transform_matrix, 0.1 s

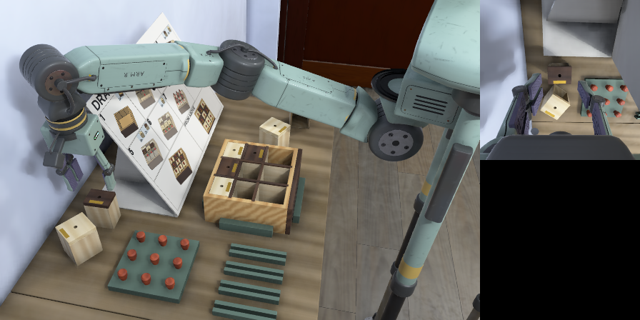R 706 412 126, 2 -10 -99, -96 -28 1, 61. Base. Camera 167 852 720, 34 -68 -65, -89 -45 0
matrix: 0.280 -0.960 0.018 0.706 -0.955 -0.280 -0.099 0.412 0.100 0.010 -0.995 0.126; gripper: 0.061
base: 0.000 0.000 0.000

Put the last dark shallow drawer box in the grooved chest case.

matrix: 0.276 -0.961 0.026 0.707 -0.956 -0.278 -0.094 0.411 0.098 0.001 -0.995 0.107
